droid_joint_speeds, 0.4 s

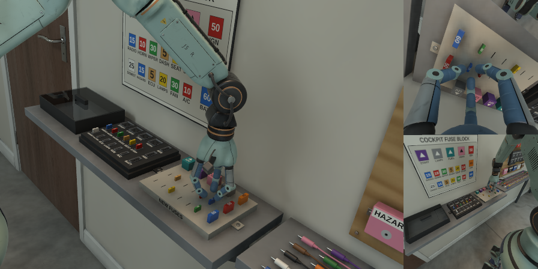R joints 47 40 89 7 46 -126, 366 -409 52, 0 0 -100, 27 96 0, 21, tips 0 -19 146, 16 9 147, -16 10 146. Torso joints 284. Base. Camera -297 -698 552, 80 40 -44, 49 -86 11

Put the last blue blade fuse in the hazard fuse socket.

[0.00, 0.05, 0.01, 0.01, -0.06, -0.01, 0.85, 0.000, 0.000, 0.000, 0.000, 0.000, 0.000, 0.000, 0.000, 0.000, 0.000, 0.000, 0.000, 0.000]
